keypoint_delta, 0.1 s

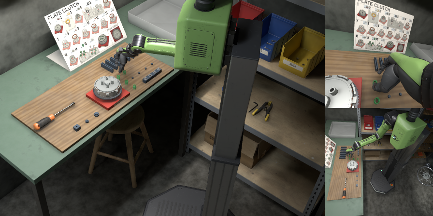R -163 1373 1728, -25 96 -15, -39 4 92, 20, tips 15 23 124, 15 71 126, 6 44 74, -10 40 66. Base. Camera 2317, 3 69 73, 100 -4 0

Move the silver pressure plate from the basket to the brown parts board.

R480484469523503501507502503t500500500i500500500m500499499r500500500 B500500500
